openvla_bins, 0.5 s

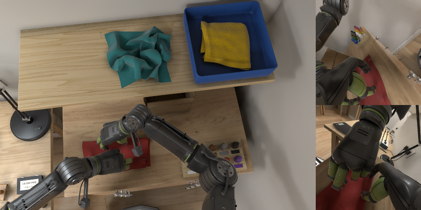R -158 147 1020, 1 41 91, -99 14 -6, 46, tips 15 16 125, 23 78 125, 6 77 125, -10 40 66, -21 39 60. L -148 215 994, -3 12 99, -99 15 -5, 46, tips 15 -16 125, 24 -77 126, 7 -78 125, -10 -40 66, -21 -39 59. Base. Camera 1044, 1 -32 -95

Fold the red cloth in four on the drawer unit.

128 130 135 129 128 129 124 128 128 128 128 128 128 128 128 128 128 128 128 128 128 128 128 130 135 128 128 128 123 128 128 128 128 128 128 128 128 128 128 128 128 128 128 128 128 128 128
